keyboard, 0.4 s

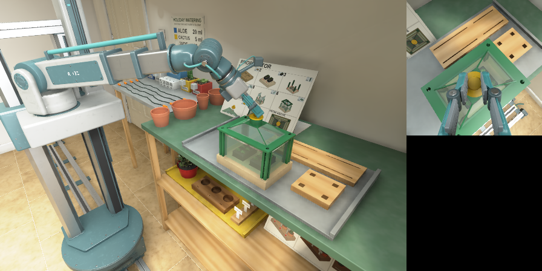R 155 296 668, 64 76 6, 9 0 -100, 20. Base. Camera 1343, -2 49 87, 100 4 0

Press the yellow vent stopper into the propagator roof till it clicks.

> f2 x19
